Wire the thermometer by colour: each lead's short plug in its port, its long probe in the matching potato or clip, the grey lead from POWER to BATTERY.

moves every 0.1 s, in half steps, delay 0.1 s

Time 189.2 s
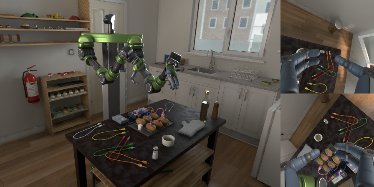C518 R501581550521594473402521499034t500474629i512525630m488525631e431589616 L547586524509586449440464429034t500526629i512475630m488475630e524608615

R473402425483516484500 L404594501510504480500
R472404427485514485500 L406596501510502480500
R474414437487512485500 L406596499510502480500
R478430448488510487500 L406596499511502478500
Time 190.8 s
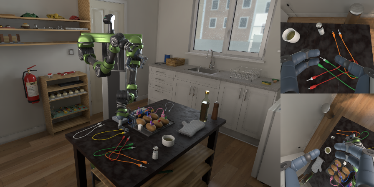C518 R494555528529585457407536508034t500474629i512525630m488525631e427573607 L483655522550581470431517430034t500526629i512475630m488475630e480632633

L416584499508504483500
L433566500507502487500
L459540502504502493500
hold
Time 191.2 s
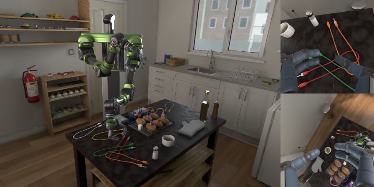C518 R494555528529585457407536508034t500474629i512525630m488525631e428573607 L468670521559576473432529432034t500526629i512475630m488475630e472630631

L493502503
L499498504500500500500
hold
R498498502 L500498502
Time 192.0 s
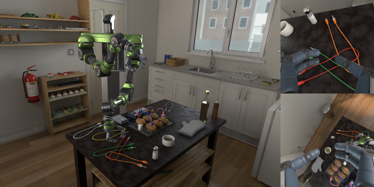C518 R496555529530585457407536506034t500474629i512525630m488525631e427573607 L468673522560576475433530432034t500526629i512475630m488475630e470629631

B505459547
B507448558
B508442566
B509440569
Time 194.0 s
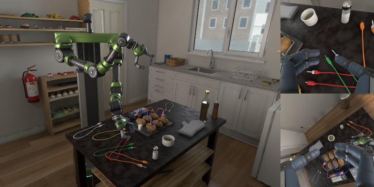C518 R509555553544585472411536471034t500474629i512525630m488525631e417573599 L486673536566576499464530412034t500526629i512475630m488475630e448629638

hold
L498502502
L498506502
L496514501
L496520501
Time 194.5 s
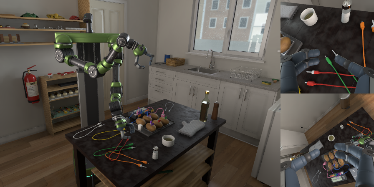C518 R509555553544585472411536471034t500474629i512525630m488525631e417573599 L486673536566575499464530412034t500526629i512475630m488475630e448629638

L494526501500502500500
L494530501
L494530501
L496528499
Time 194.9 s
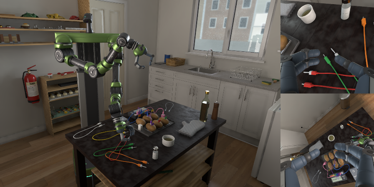C518 R509555553544585472411536471034t500474629i512525630m488525631e417573599 L486678536566576499464530412034t500526629i512475630m488475630e447630638

L496520499
L496512499
L498504502
hold
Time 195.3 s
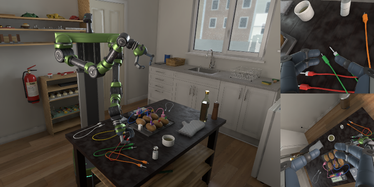C518 R510555553544585472411536471034t500474629i512525630m488525631e417573599 L485682535566576499464530412034t500526629i512475630m488475630e447629638

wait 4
L500500502
hold
hold
L500498502
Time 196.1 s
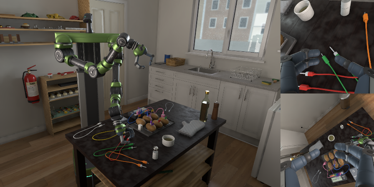C518 R509555553544585472411536471034t500474629i512525630m488525631e417573599 L485682536565576499463530412034t500526629i512475630m488475630e447629638

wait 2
L498510508t500495500i500505500m500505500
L499524514
L500536518t500495500m500505500
L502536519t500500501i500500501m500500501
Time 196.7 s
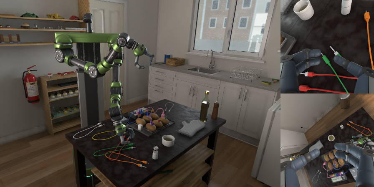C518 R509555553544585472411536471034t500474629i512525630m488525631e417573599 L486685537565576499463530412027t500522629i512479630m488478630e447630640

L501536515t500494498i500504499m500504499
L500534510t500498500i500502500m500503500
L499528506500502500500t500494497i500505498m500505498
L499520504t500498501i500503500m500502500
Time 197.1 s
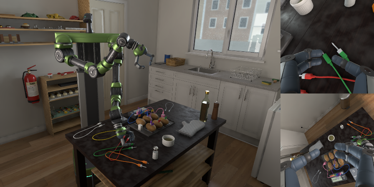C518 R510555553544585472411536471034t500474629i512525630m488525631e417573599 L486691539566576499464530412020t500518629i512481630m488481630e447631641

L498512502t500496501i500504501m500504501
L498506502i500504501m500504501
Lt500496501i500504501m500504501
L498502502t500496500i500505500m500505500
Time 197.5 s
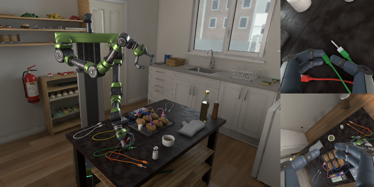C518 R509555553544585472411536471034t500474629i512525630m488525631e417573599 L486694539565576498463530412013t500515629i512485631m488485631e448631641

Lt500495500i500505500m500505500
L500502502t500501500i500505499m500501499
Li500505500
Li500505500m500500499
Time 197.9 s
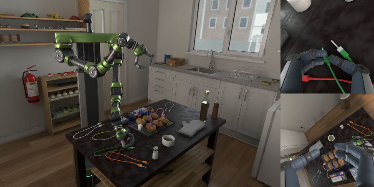C518 R509555554544585472411536471034t500474629i512525630m488525631e417573599 L486694539565576498463530412006t500511629i512491631m488487631e448631641

Lt500491495i500505497m500507497
Lt500484489i500509492m500513493
Lt500479484i500513490m500519490
Lt500484488i500510493m500519489
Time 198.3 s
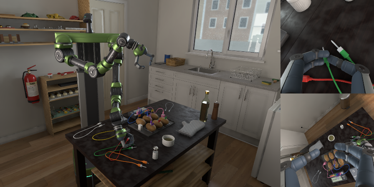C518 R510555553544585472411536471034t500474629i512525630m488525631e417573599 L486694539565576498463530412000t500507626i512497628m488487630e448631640

Lt500486490m500520488
Li500507496m500521488
hold
hold
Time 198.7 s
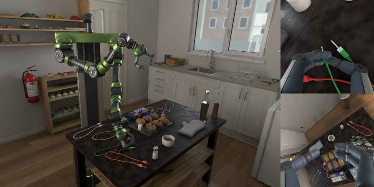C518 R509555553544585472411536471034t500474629i512525630m488525631e417573599 L486694539565576498463530412000t500506625i512501626m488486630e448631640

hold
R484504497500502500500
R471512492500504500500
R456520485498508500500
R443528480498510498500
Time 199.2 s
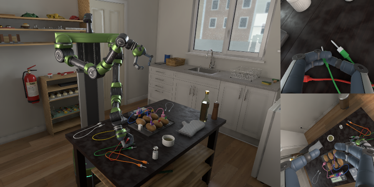C518 R507556552543585471411536472034t500474629i512525630m488525631e416575599 L486694539565576498463530412000t500506625i512501626m488487630e448631640

R424538472498512498500 Lt500486491i500507495m500522487
R403548464498516500500
R392554459498518500500
R387556456498520500500 L498500502
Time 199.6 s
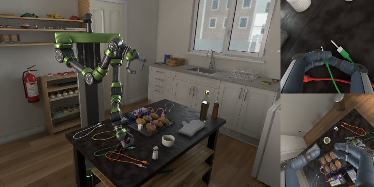C518 R494563547542584467409537479034t500474629i512525630m488525631e411586597 L486694539565576498463530412000t500506626i512501626m488487630e448631640

R386558458500520498500
R386558458498520500500 L498498502m500522486
R386558458498520500500 L500486502
R387558456498520500500 L500470502498498498500
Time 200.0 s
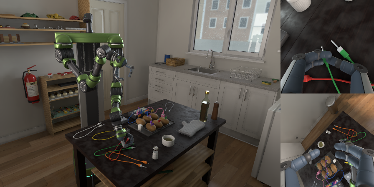C518 R474574539539584461408537489034t500474629i512525630m488525631e400601595 L486694539565576498463530412000t500506626i512501626m488487631e448631640

R387558456498520500500 L500448502496498497500t500489494i500505497m500520487
R388558458498520500500 L500432500495496497500t500492497i500503499m500518489
R388558458498520500500 L501408496493496496500t500496499i500501500m500515491
R388558458498520498500 L502388492491494496500t500496500i500499500m500514492
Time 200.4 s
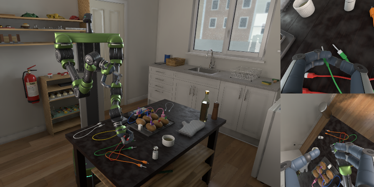C518 R454584531534583456408538500034t500474629i512525630m488525631e387613595 L486685539566575498464529411000t500506627i512500627m488487631e447632642

R388558458498518498500 L503374486491494496500t500496499i500500499m500514491
R388558458498518500500 L504368480488494498500
R388556458498520500500 L505368475488496498500t500495498
R390556459498520500500 L506368471488496498500
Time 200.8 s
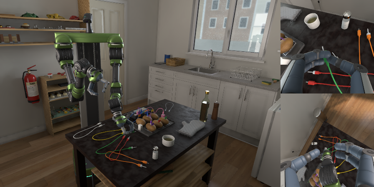C518 R434594523530582451409540510034t500474629i512525630m488525631e375622597 L487664536568573495468524408000t500507628i512499628m488487631e447631641

R403550466498518500500 L506370471488496498500
R422540472498514500500 L506368469488496498500
R452524484 L506368473490496498500
R477510493 L505368476490494498500
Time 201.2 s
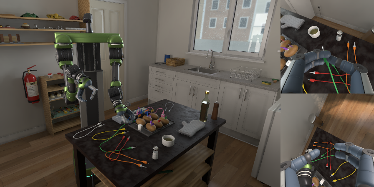C518 R418603516526581448410540519034t500474629i512525630m488525631e364629601 L488641530569572491470517406000t500507628i512499628m488487631e448627635

L504366480492494498500
L503366486494492499500
L502364492496492499500
L500364498498492500500
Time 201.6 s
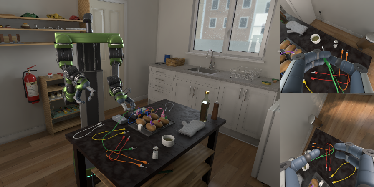C518 R417604515525581447410540519034t500474629i512525630m488525631e363629601 L489618527570571491474513404000t500507628i512499628m488487631e448619625

L500364500498492500500
L500364502498490502500
L500364502498490502500
L501364504498490502500
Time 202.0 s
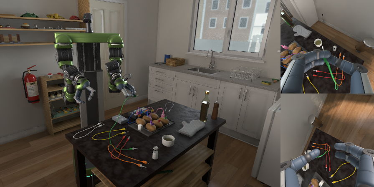C518 R417604515525581447410540519034t500474629i512525630m488525631e363629601 L489594526570571493479512403000t500507628i512499628m488487631e448608616

L501364504497492504500
L501366504499492506500
L509366506498492510500
L520372512500494512500
